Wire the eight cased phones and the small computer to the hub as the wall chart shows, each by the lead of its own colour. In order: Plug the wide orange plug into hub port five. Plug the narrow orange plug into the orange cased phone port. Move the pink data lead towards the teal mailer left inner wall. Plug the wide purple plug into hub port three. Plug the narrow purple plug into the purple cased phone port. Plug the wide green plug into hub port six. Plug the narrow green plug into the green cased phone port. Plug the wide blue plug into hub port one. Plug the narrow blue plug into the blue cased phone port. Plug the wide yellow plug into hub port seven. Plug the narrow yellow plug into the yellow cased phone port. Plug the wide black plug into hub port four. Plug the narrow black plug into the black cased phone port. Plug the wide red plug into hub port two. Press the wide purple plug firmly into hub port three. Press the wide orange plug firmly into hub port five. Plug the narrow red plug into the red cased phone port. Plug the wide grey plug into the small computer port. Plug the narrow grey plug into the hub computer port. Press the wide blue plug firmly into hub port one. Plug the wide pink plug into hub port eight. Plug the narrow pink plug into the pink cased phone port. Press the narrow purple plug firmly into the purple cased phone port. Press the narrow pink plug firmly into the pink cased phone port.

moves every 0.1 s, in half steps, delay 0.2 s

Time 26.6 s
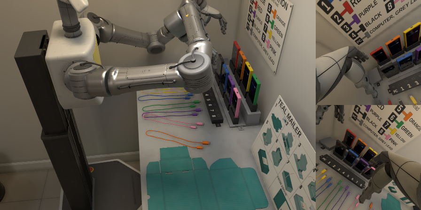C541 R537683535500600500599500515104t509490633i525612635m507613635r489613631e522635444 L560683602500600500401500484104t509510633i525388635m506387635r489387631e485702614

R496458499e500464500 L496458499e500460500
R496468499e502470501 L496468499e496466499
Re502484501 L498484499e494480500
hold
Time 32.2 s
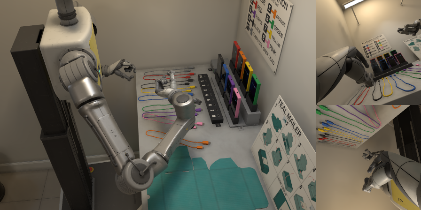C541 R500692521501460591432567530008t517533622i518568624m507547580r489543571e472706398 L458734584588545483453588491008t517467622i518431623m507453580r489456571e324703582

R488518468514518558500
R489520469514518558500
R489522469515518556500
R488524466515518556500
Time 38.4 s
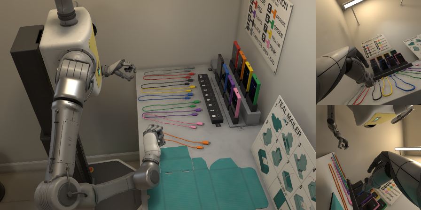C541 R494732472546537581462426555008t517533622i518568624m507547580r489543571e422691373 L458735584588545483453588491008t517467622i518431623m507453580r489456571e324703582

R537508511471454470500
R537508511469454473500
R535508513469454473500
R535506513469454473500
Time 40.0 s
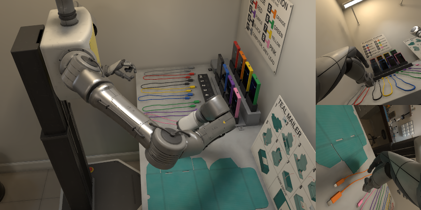C541 R522741477500590543405514472008t517533622i518568624m507547580r489543571e499671400 L458735584588545483453588491008t517467622i518431623m507453580r489456571e324703582

R521508508463458473500
R521508508465458473500
R519510508467458471500
R517514509467458471500
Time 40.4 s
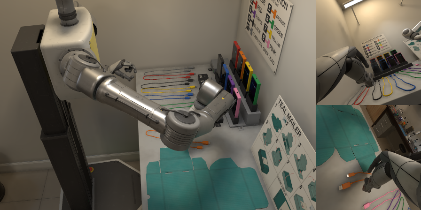C541 R529743478511598517425519437008t517533622i518568624m507547580r489543571e512665416 L458735585588545483453588491008t517467622i518431623m507453580r489456571e324703582

R515516509467458471500
R515518507467456473500e528488568
R513520507470456475500e529476572
R509520505474458476500e524478566
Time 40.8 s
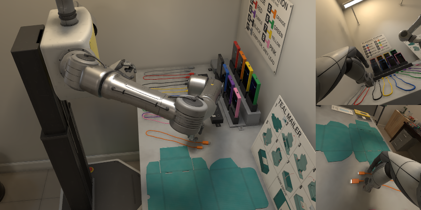C541 R534746479530595500452515414008t517533622i518568624m507547580r489543571e518662429 L458735585588545483453588491008t517467622i518431623m507453580r489456571e324703582

R502518504478464480500
R500516502482472484500
R500510502487478489500
R498506500493488495500
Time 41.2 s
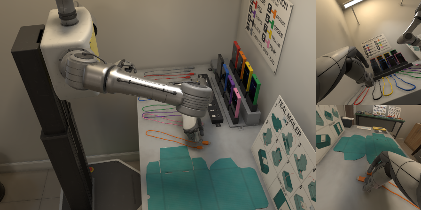C541 R537750479546589494480504402008t517533622i518568624m507547580r489543571e522660441 L458735585588545483453588491008t517467622i518431623m507453580r489456571e324703582

hold
hold
hold
hold
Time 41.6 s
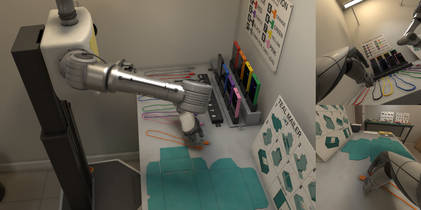C541 R538751479550587494488500401008t517533622i518568624m507547580r489543571e522660442 L458735585588545483453588491008t517467622i518431623m507453580r489456571e324703582

hold
R496498498
R494498499
hold
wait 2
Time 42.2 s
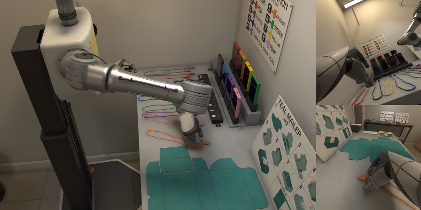C541 R537751479549587494488500401008t517533622i518568624m507547580r489543571e522660442 L458735585588545483453588491008t517467622i518431623m507453580r489456571e324703582

R518510496500488500500
R534520495500478500500
R528524495500482498500
R512524497
R502524500
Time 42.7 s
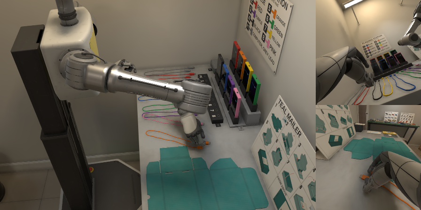C541 R542754479550587499497500400008t517533622i518568624m507547580r489543571e522660442 L458735585588545483453588491008t517467622i518431623m507453580r489456571e324703582

R498520500500500500500
R498512500
R498512498i499500501
Rt500502500i500497499
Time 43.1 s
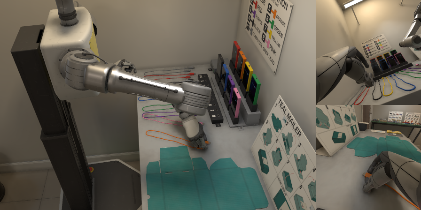C541 R543758479551586499499500400008t517534621i519568623m507547580r489543571e522662443 L458735585588545483453588491008t517467622i518431623m507453580r489456571e324703582

Rt500507498i501492497m500500497r500500497
Rt501514496i502486494
R498510496t502524491i504478488m500500496r500500497
Rt503531486i506473482m500500497r500500497
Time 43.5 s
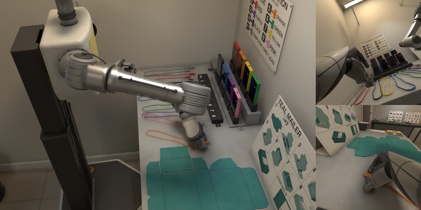C541 R543758479550586500499500400005t517535620i519566622m507547579r489543570e522662443 L458735585588545483453588491008t517467622i518431623m507453580r489456571e324703582

Rt503531486m500500497r500500497
R497506494t504532486i506472481m500500497r500500497
R497494494t503531486m500500497r500501497
R497476494t503531486m500500497r500501497
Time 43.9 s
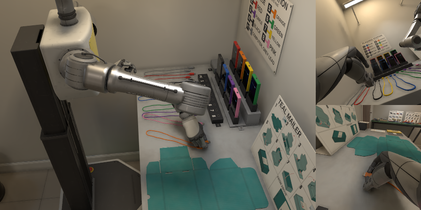C541 R543758480550586500499501400002t518537619i519564621m507547574r489544566e522662443 L458735585588545483453588491008t517467622i518431623m507453580r489456571e324703582

R500442496t503529487i506473482m500500497r500501497
R498422500t502524490i505477486m500500497r500501497
R498442500t501518492i504481489m500500497r500501497
Rt501517493i504482490m500501497
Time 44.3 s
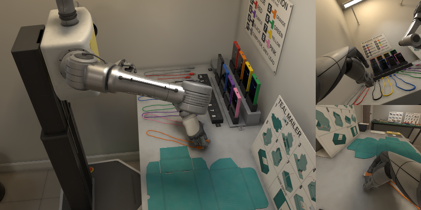C541 R543750479550586500499500400001t518538621i519564622m507547570r489545562e522655440 L458735585588545483453588491008t517467622i518431623m507453580r489456571e324703582

R500496500t501517493r500501499
Rt501512496i503487494m500502499r500502499
Rt501512495i503487493r500501500
Rt500513495
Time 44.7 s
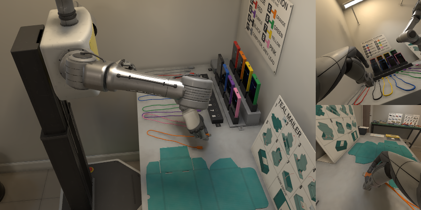C541 R543745479550586499499500400002t518538621i519564622m507548567r489546559e523653440 L458735585588545483453588491008t517467622i518431623m507453580r489456571e324703582

Rt501512495
Rt500513495
Rt500513495m500500501
R498494500504502504500t500513496
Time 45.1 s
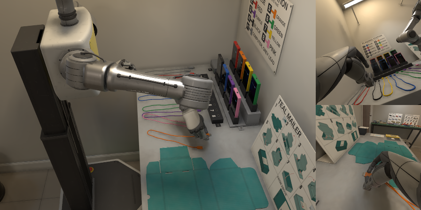C541 R543745479550586499499500400003t518538621i520564622m507549567r489547559e523653440 L458735585588545483453588491008t517467622i518431623m507453580r489456571e324703582

R496486500513506511500t500513496
R494476503526510520500t500513495
R493468507537514527500t501515494i502485492
R489464515545516530500t501518493i502482490
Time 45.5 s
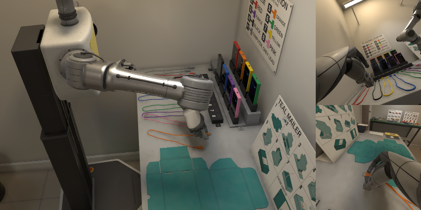C541 R542743480544590506494509401003t518538621i520564622m507549568r489547560e521651434 L458735585588545483453588491008t517467622i518431623m507453580r489456571e324703582

R486464521551516530500t502521491i503479488
R484464528555518527500t502524489i501476485
R483468532555518527500t503528486i498474482
R483474534555518525500t504530484i504471479
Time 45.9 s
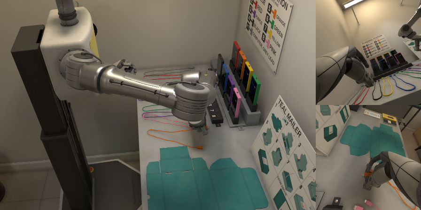C541 R539736485527591533477539411002t518538621i522564623m507549568r489547560e515647418 L458735585588545483453588491008t517467622i518431623m507453580r489456571e324703582

R481478536556520523500t504531484
R484482540556522523500t504530484
R486484541554524523500t504530484
R488488543554526521500t504530484
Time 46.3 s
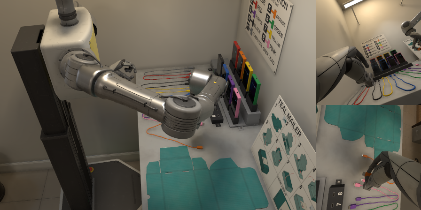C541 R535731494520576562457563436002t518538621i519564622m507549568r489547560e508652406 L458735585588545483453588491008t517467622i518431623m507453580r489456571e324703582

R488490545554530521500t504530484
R490494547552532521500t504530484
R493496551550532522500t504530484
R495498553548534522500t504530484
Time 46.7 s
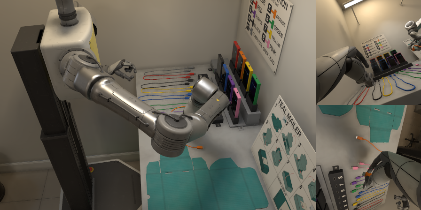C541 R534728504525553581436572473002t518538621i519564622m507549568r489547560e500662399 L458735584588545483453588491008t517467622i518431623m507453580r489456571e324703582

R497500555546536522500t504530484
R501502556544538524500t504530484
R503504556544542524500t504530484
R505504558540544524500t504530484
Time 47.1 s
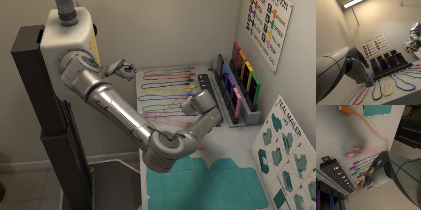C541 R535727516540531586423562514002t518538621i519564622m507549568r489547560e494678397 L458735584588545483453588491008t517467622i518431623m507453580r489456571e324703582

R507504558538544525500t504530484
R511506559537544527500t504530484
R513508557533544529500t504530484
R517510559531546529500t504530484
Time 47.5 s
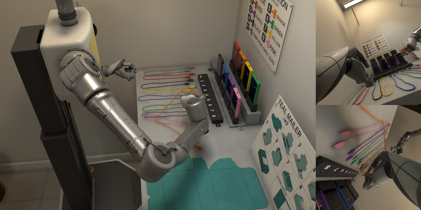C541 R538727527561518577424539552002t518538621i519564622m507549568r489547560e488695402 L458735584588545483453588491008t517467622i518431623m507453580r489456571e324703582

R521510558529548530500t504530484
R525514556525548532500t504530484
R531518553521550532500t504530484
R539522549517552531500t504530484e538504563
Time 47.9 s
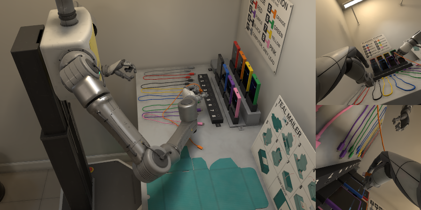C541 R544730538580520556441510580002t518538621i519564622m507549568r489547560e486707412 L458735585588545483453588491008t517467622i518431623m507453580r489456571e324703582

R544526544511552529500t504532483i507469478e546494568
R543530534503550528500t504532483e549488570
R538532525496546524500t504532483e546486566
R530530515494538521500t504533483
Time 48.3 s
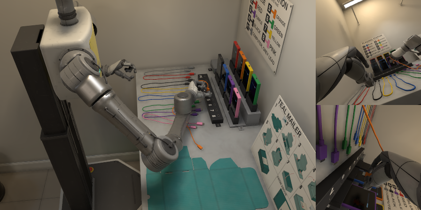C541 R555736545590535527474493596002t518539621i519564623m507549568r489547560e495706426 L458735585588545483453588491008t517467622i518431623m507453580r489456571e324703582

R519524508491530515500t504533483
R509518505493518509500t504533483
R500516502496508504500t504533483
R498510500t504531484i507469480
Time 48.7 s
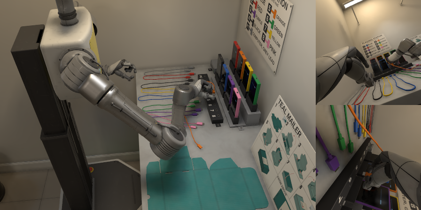C541 R560742547589546506496496600002t518539621i519565623m507549568r489547560e500705435 L458735585588545483453588491008t517467622i518431623m507453580r489456571e324703582

Rt503526487i506473483m500500499 L498498498
Rt502521491i504477488m500501497r499501498
Rt501516493i503482491r499501499
Rt501515494i503483492m500500499
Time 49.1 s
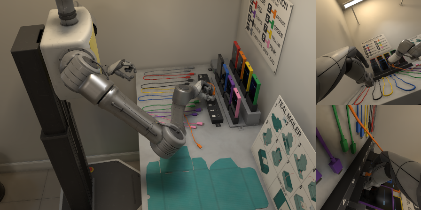C541 R560744547588546505497496600002t518539622i519565623m507549567r489547559e500706436 L458735585588545483453588491008t517467622i518431623m507453580r489456571e324703582

Rt501516494m500499501r500500501
Rt501516494m500499502
Rt501516494
Rt501517493
Rt501517493
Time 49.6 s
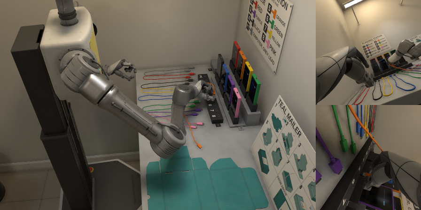C541 R560744547588546505497496600002t518538622i519564624m507549567r489547559e500706436 L458735585588545483453588491008t517467622i518431623m507453580r489456571e324703582

Rt501517493
Rt501516493
Rt501516493r500499501
R496504500500504502500t501516493
R494512503498508504500t501517494
R494514503498508502500t501517494
R496512500t501517493
R500508498t502517493
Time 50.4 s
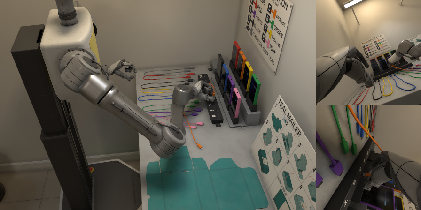C541 R559745547588548502499497600002t518538622i519564624m507549567r489546560e499707437 L458735585588545483453588491008t517467622i518431623m507453580r489456571e324703582

R500504498t502517493
Rt502520491i504479488
Rt502524489i505476486
Rt503528486i506472482
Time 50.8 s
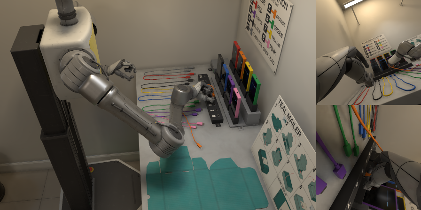C541 R559747547588548500501497600002t518538622i519564624m507549567r489546560e499708438 L458735585588545483453588491008t517467622i518431623m507453580r489456571e324703582

Rt504530485i506470480
R498502498t504533482i507468477
R498506498502500500500t505535481i508467476
R498512498504500500500t505535481
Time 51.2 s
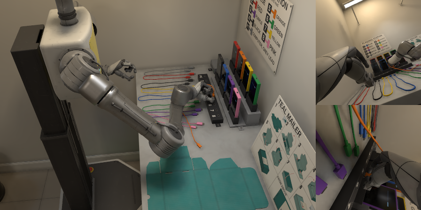C541 R559747547588548500501497600002t518538622i519564624m507549567r489546560e499708438 L458735585588545483453588491008t517467622i518431623m507453580r489456571e324703582

R498516498t505534481
R500518498t504534481
R500520498t504534481
R500522498t504534481
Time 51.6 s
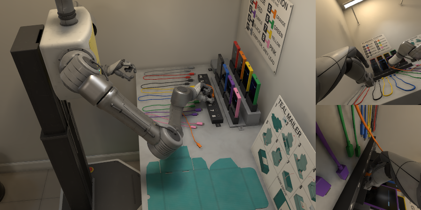C541 R559748547588547501501495600002t518539622i519565624m507549567r489546560e497710438 L458735585588545483453588491008t517467622i518431623m507453580r489456571e324703582

R500518500t504534481
Rt504534482
Rt504534482
Rt504534481
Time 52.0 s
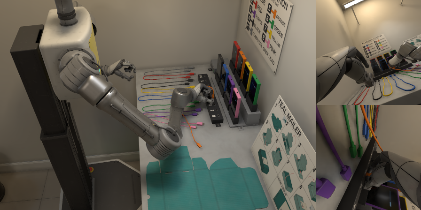C541 R559749547588547501501495600002t518539621i518565624m507549567r489546560e496711439 L458735585588545483453588491008t517467622i518431623m507453580r489456571e324703582

Rt504534481 E503501
Rt504534481 E521508
Rt504534481 E552521
Rt504534481 E584535
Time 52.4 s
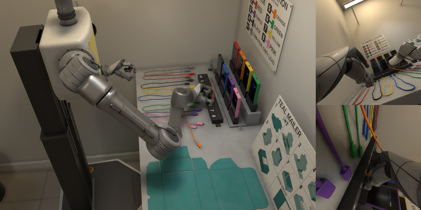C541 R559749547588547501501495600002t518539622i519565624m507549567r489546560e496711439 L458735584588545483453588491008t517467622i518431623m507453580r489456571e324703582

Rt504534481 E606544
Rt504534481 E608545
Rt504534481 E589537
Rt504534481 E556523
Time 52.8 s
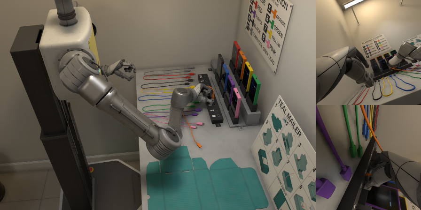C541 R559749547588547501501495600002t518539622i519565624m507549567r489546560e496711439 L458735584588545483453588491008t517467622i518431623m507453580r489456571e324703582

Rt504534481
Rt504534481
Rt504534481
Rt504534481
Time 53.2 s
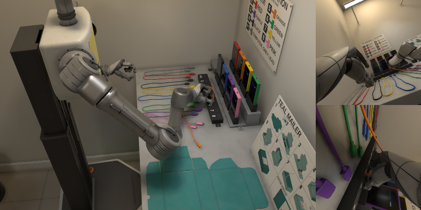C541 R559749547588547501501495600002t518539622i519565624m507549567r489546560e496711439 L458735584588545483453588491008t517467622i518431623m507453580r489456571e324703582

Rt504534481
Rt504534481
Rt504533482i508467476m500500501
R498506499t502524489i505475485m500499504r500499503
R498500499t500507497i502491495m500498508r501497507
R498500499t499496501i500502500m500497510r500499508
R498500499t499495501i499503500m500499508r500499507
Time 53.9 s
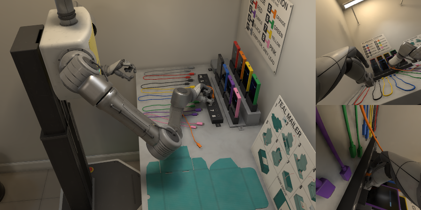C541 R559749547588548501501495600001t518539622i519564624m507548571r489545563e497710438 L458735585588545483453588491008t517467622i518431623m507453580r489456571e324703582

Rt499495501m500500505r500500507
Ri499502500r500499506
Rt500499500m500501502
R494496499t500501500i500499500r500500502e505494498
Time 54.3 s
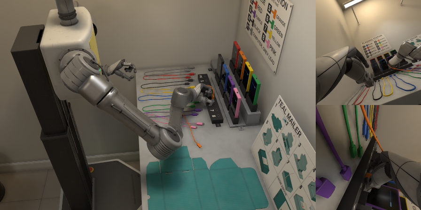C541 R559749547588548501501496600007t517534623i518568624m507546579r489544571e497710438 L458735585588545483453588491008t517467622i518431623m507453580r489456571e324703582

R485492498i500499500
R476486498501496498500r501500500
R462480495504488497500
R451476484507478495500r500500499
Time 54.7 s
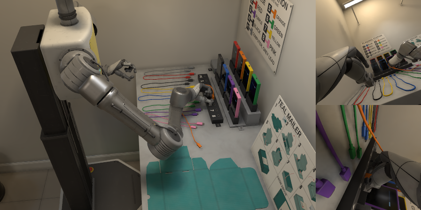C541 R557748547588548502501495600008t517534623i518568624m507547580r489543574e497710438 L458735585588545483453588491008t517467622i518431623m507453580r489456571e324703582

R452476466508462493500r500500499
R458480449507450492500r500500498
R463488436499444493500
R468492430492444493500
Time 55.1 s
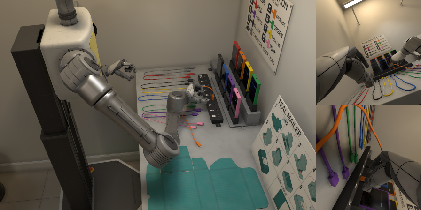C541 R547743542586543526475491596007t517534623i518568624m507547580r490543573e492707422 L458735585588545482453588491008t517467622i518431623m507453580r489456571e324703582

R474492428486442492500
R476494429481442494500
R480496429477444496500
R484496431474444497500
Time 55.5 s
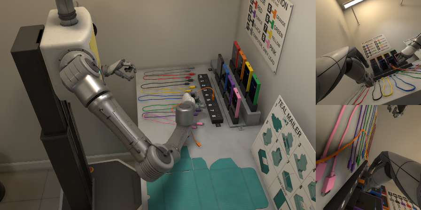C541 R540742528572543555439501579007t517534623i518568624m507547580r490543572e488698405 L458735584588545483453588491008t517467622i518431623m507453580r489456571e324703582

R485496432470446500500e534422480
R486494435468448500500e541420493
R487496438464450503500
R490496440461452504500
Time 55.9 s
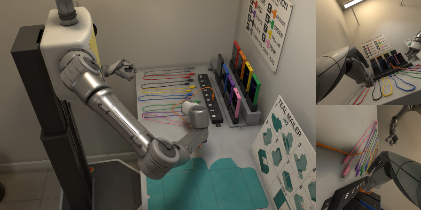C541 R536742516551552568416514552007t517534623i518568624m507547580r490543572e492686400 L458735584588545483453588491008t517467622i518431623m507453580r489456571e324703582

R491496442457454503500
R490498444454454504500
R493500448451458505500
R493502450451460505500
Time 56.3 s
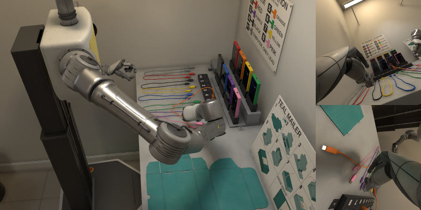C541 R532742502524574563403522511007t517534623i518568624m507547580r490543572e504667404 L458735584588545483453588491008t517467622i518431623m507453580r489456571e324703582

R494504453450462504500
R495508456448464503500
R496514459444466501500
R494518462446466502500
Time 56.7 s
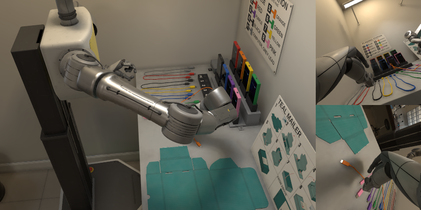C541 R530744492509590542404519481007t517534623i518568624m507547580r490543572e510660412 L458735584588545483453588491008t517467622i518431623m507453580r489456571e324703582

R494520469450470499500
R494520478457476499500
R494516485466480499500
R498512492476486498500
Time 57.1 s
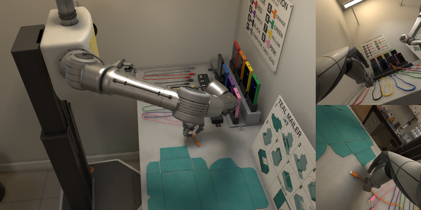C541 R529749483503600506412505453007t517534623i518568624m507547580r490543572e519655430 L458735585588545483453588491008t517467622i518431623m507453580r489456571e324703582

R497506496487492499500
hold
hold
R503500499501502498500
